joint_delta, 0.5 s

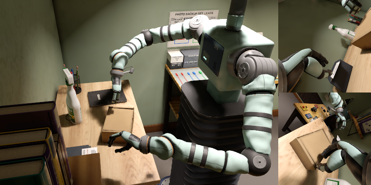R joints 59 44 -62 92 -115 61 127, 496 -77 115, 22 -6 -97, 10 99 -4, 26, tips 13 20 104, 17 58 106, 4 59 105. L joints 10 45 -21 103 40 -15 -2, 525 248 121, 70 -15 -69, -56 49 -67, 20, tips 12 -23 105, 18 -55 105, 3 -56 105. Torso joints 426. Base. Camera 549 881 773, -15 -83 -54, -98 17 1

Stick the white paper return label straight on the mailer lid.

R490513511507504495512501t500499500i500500500m500500500 L501374621466488371608501t500500500m500499500
